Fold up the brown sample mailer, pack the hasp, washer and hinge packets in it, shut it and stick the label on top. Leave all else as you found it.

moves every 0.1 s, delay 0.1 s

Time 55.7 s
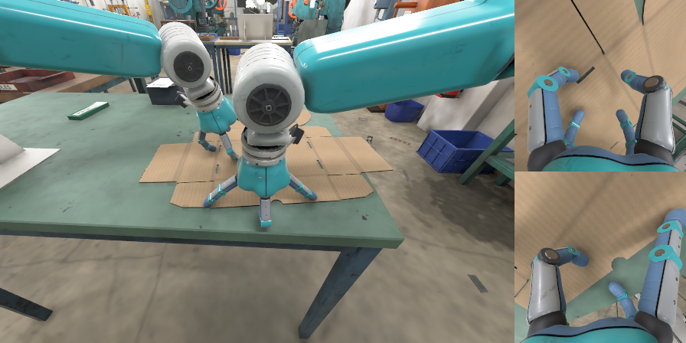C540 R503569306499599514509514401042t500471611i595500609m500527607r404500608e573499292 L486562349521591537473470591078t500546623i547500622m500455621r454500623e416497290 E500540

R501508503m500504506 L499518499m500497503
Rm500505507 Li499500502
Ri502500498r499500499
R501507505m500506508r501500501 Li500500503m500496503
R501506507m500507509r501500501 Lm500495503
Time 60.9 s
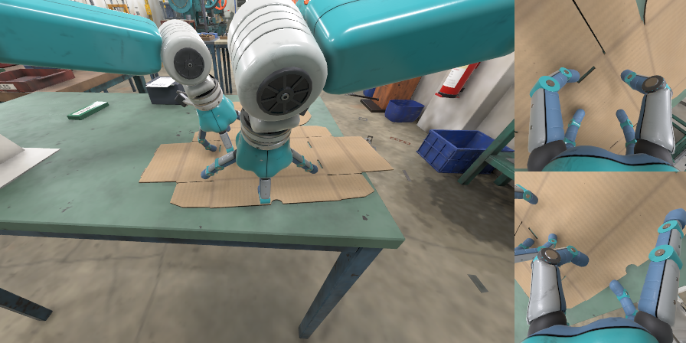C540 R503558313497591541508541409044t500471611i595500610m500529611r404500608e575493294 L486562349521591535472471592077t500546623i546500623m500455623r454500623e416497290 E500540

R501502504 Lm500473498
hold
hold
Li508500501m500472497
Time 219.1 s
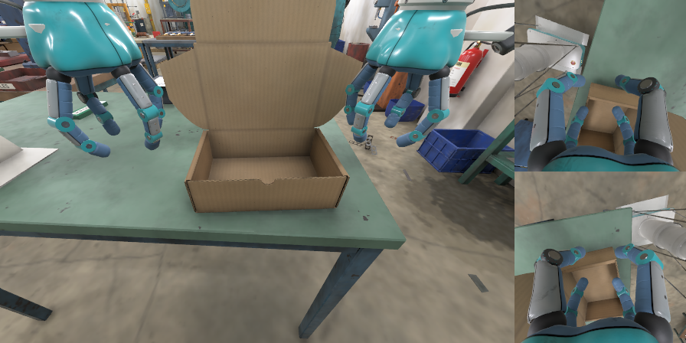C540 R548531308499600500416499445059t500464623i536500623m500536623r463500624e615483282 L461531302501600499411501545059t500536623i536500623m500464623r464500623e391487282 E500540

R508496497
hold
R500499500
R501496499t500496500i504500500m500504500r496500500 L499496499t500504500i504500500m500496500r495500500
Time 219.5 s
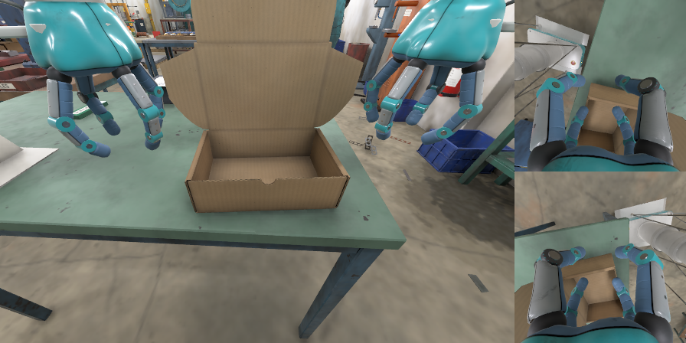C540 R550530308500600500416499445059t500464623i536500623m500536623r463500624e617483280 L461532302500600499411501545059t500536623i536500623m500464623r464500623e391487282 E500540

R505478495500501500500t500487500i513500500m500513500r488500500 L491478497501501500500t500513500i513500500m500487500r487500500
R510458492500502500500t500480500i521500500m500521500r480500500 L482458496t500520500i520500500m500480500r479500500e484464496
R512448490500502500500t500480500i521500500m500521500r479500500 L478449494500502500500r483500500e480456493
R513447490500502500500r485500499 L479448494i511500500e481457490
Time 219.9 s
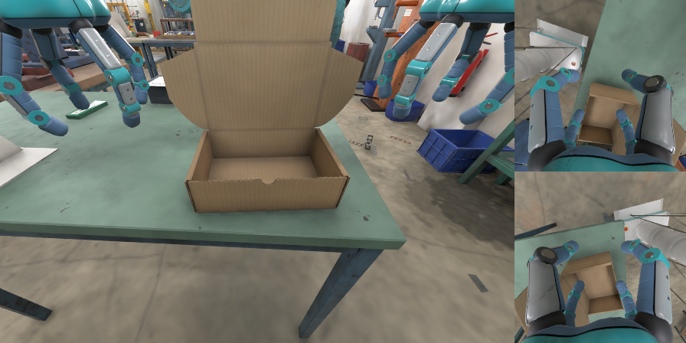C540 R554516305500600500415500447094t500446623i553500624m500553624r447500624e620475279 L455517301500600500412500547092t500554623i552500623m500448624r447500623e385475280 E500540

R513448491e504485497 L479449495499501500500e484458488
R513448491500501500500 L478448496500502500500e485461485
R513449490500502500500t500499500e512441483 L478448495500502500500e486460482
R512452490e512438480 L480452494m500499500e489466483
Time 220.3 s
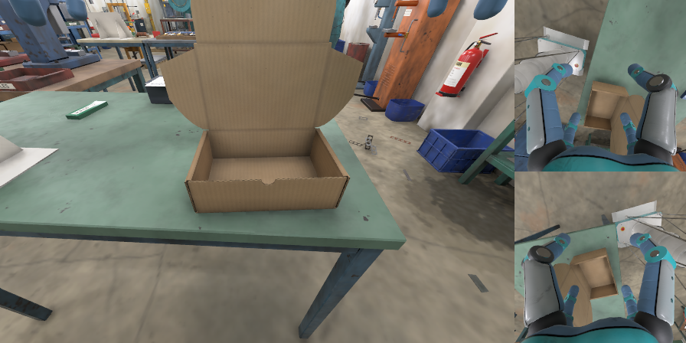C540 R559495301500600500414500449107t500440623i560500623m500560623r440500623e624460275 L445496299500600500413500549100t500557623i557500623m500444623r444500623e378458273 E500540

R508468493e505471488 L487469495e494481490
R503490497
L500499502
hold
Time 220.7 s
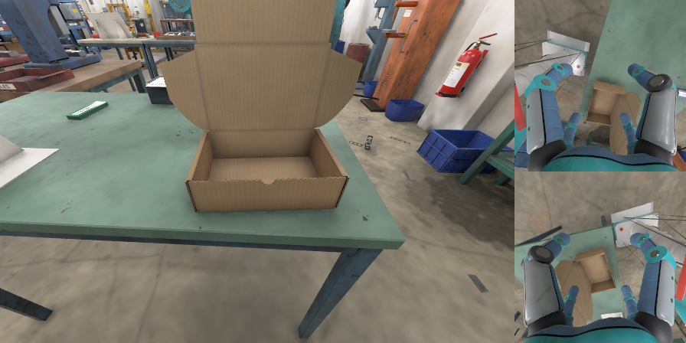C540 R562487299500600500414500450107t500439623i560500623m500560623r439500623e625453272 L442488298500600500413500549100t500557623i557500623m500443623r443500623e377453271 E500540

B499500500
B493500500
B481500500
B468500500
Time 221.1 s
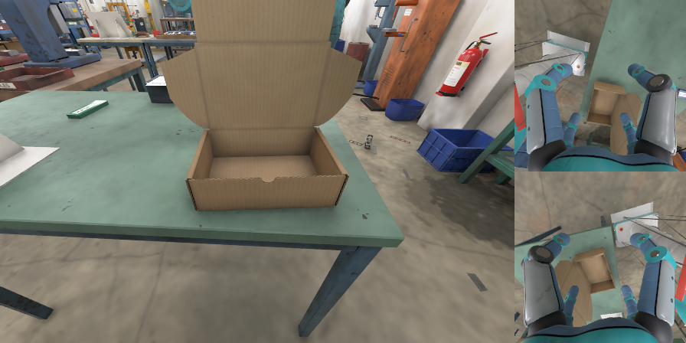C541 R562487299500600499414499450107t500439623i560500623m500560623r439500623e625453271 L442488298500600499413501549100t500557623i557500623m500443623r443500623e377453270 E500540

B457500500
R500497496 B447500499
B441500499
B439500499
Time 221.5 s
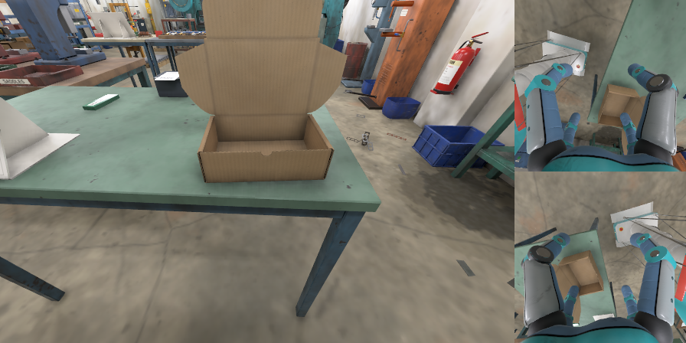C540 R562487299500600500414500450107t500439623i560500623m500560623r439500623e625453272 L442488298500600500413500549100t500557623i557500623m500443623r443500623e377453271 E500540

B441500499
B445500499
B453500499
B463500499
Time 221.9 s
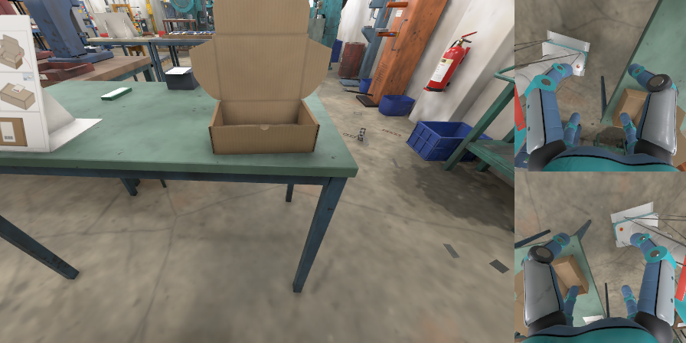C540 R562487300500600500414500450107t500439623i560500623m500560623r439500623e625453273 L442488298500600500413500549100t500557623i557500623m500443623r443500623e377453272 E500540

B476500499
hold
B500500503
B505500509
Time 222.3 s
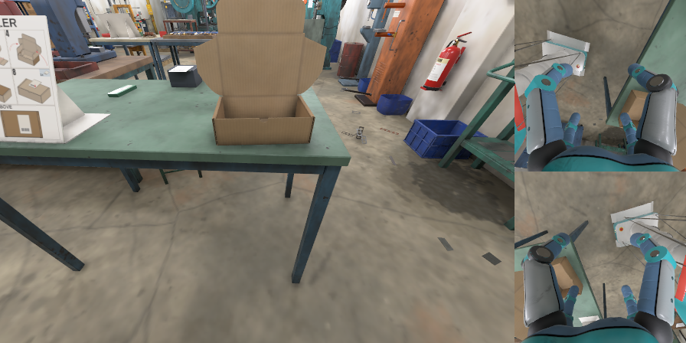C540 R562487300500600500414500450107t500439623i560500623m500560623r439500623e625453272 L442488298500600500413500549100t500557623i557500623m500443623r443500623e377453271 E500540

B508500518
B511501527
R499498498 B514502534
B517503538
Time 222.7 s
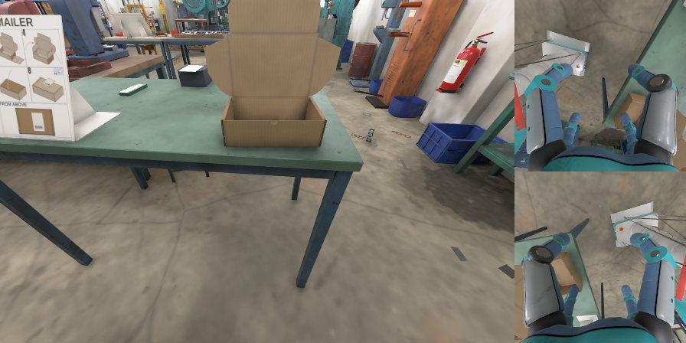C540 R561487299500600500414500450107t500439623i560500623m500560623r439500623e625453273 L442488298500600500413500549100t500557623i557500623m500443623r443500623e377453271 E500540

B520504542
B523505546
R499499500 L499499499 B525506545
B527508543
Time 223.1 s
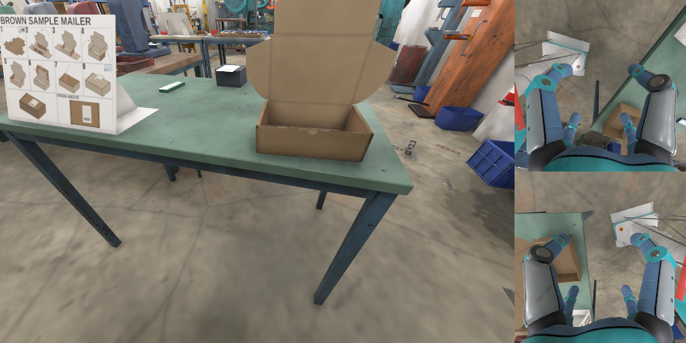C540 R561487300500600500414500450107t500439623i560500623m500560623r439500623e625453273 L442488298500600500413500549100t500557623i557500623m500443623r443500623e377453271 E500540

B529510545
B532512548
B533513551
L499499500 B535515555
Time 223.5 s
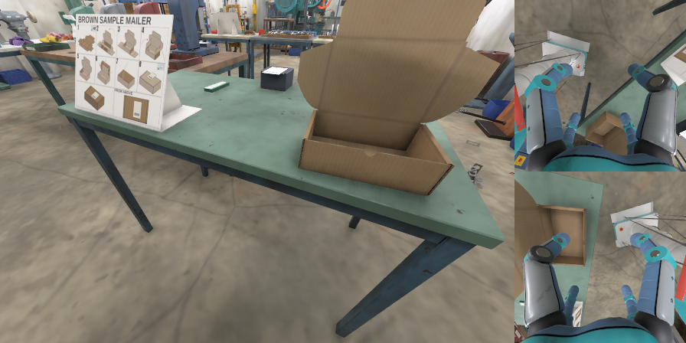C540 R561487300500600500414500450107t500439623i560500623m500560623r439500623e625453272 L442488298500600500413500549100t500557623i557500623m500443623r443500623e377453271 E500540

B537517558
R499499500 B540519560
B541521563
B541522565
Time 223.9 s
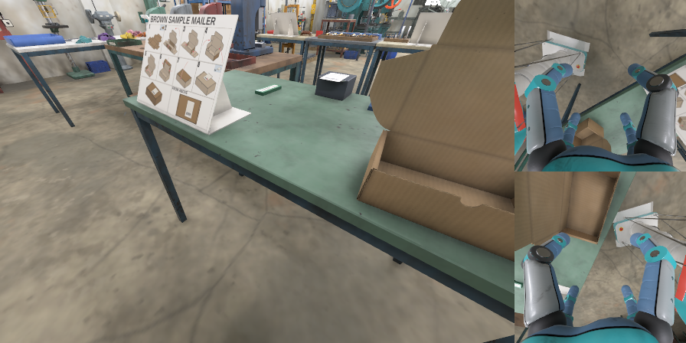C540 R561487300500600500414500450107t500439623i560500623m500560623r439500623e625453273 L442488298500600500413500549100t500557623i557500623m500443623r443500623e376453271 E500540

B541524564
B541526562
B541528560
L499499500 B539530560
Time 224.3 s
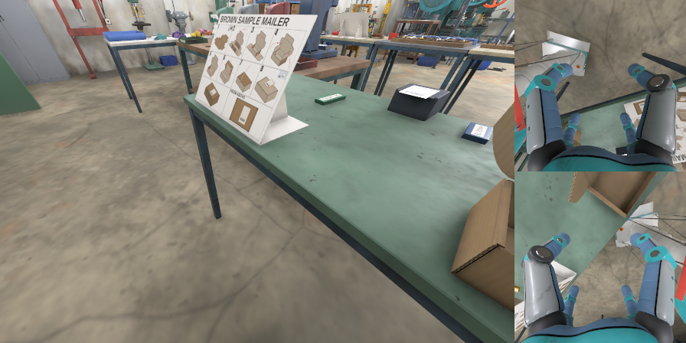C540 R561487300500600500414500450107t500439623i560500623m500560623r439500623e625453273 L442488298500600500413500549100t500557623i557500623m500443623r443500623e376453271 E500540

B538532559
B537535556
B535537553
B533539550
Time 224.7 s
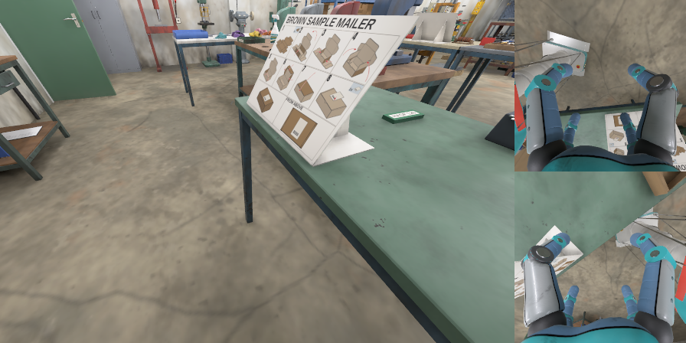C540 R561487300500600500414500450107t500439623i560500623m500560623r439500623e625453272 L442488298500600500413500549100t500557623i557500623m500443623r443500623e376453270 E500540

B531540545
B528543540
B526545536
B523546531
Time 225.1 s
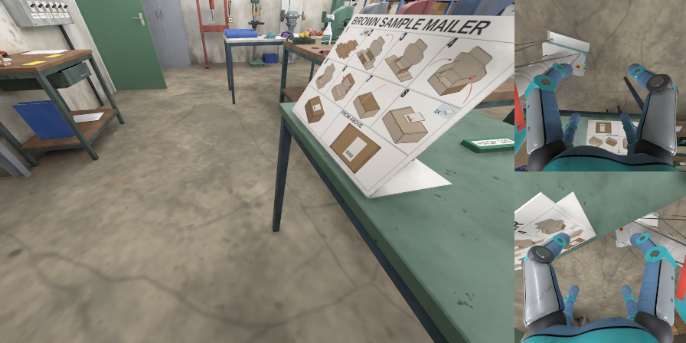C540 R561487300500600500414500450107t500439623i560500623m500560623r439500623e625453273 L442488298500600500413500549100t500557623i557500623m500443623r443500623e376453271 E500540

B520548526
B517550519
L500499500 B514551512
B510552507
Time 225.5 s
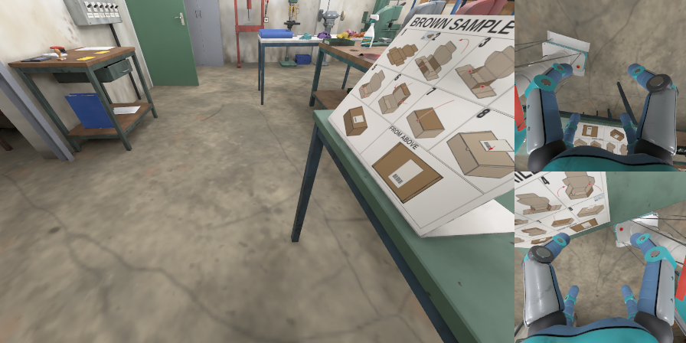C540 R561487300500600500414500450107t500439623i560500623m500560623r439500623e625453272 L442488298500600500413500549100t500557623i557500623m500443623r443500623e377453270 E500540

R500498498 B507553500
B504554493
R500498497 B500555486
L501498498500501500500 B500556481
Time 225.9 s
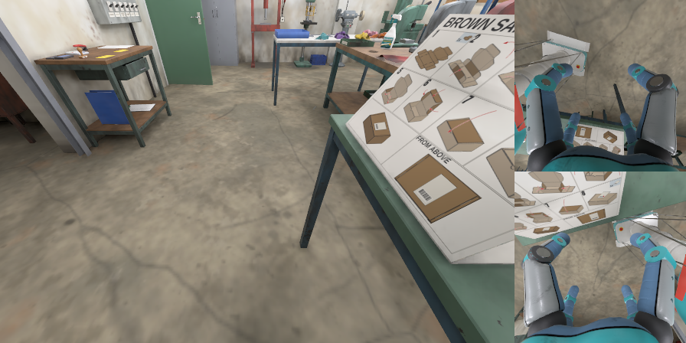C540 R561487299500600500414500449107t500439623i560500623m500560623r439500623e625453272 L442488298501600500413500549100t500557623i557500623m500443623r443500623e377453270 E500540

B503554493
B511553488
B521552458
R503500501 L503499502 B528550438
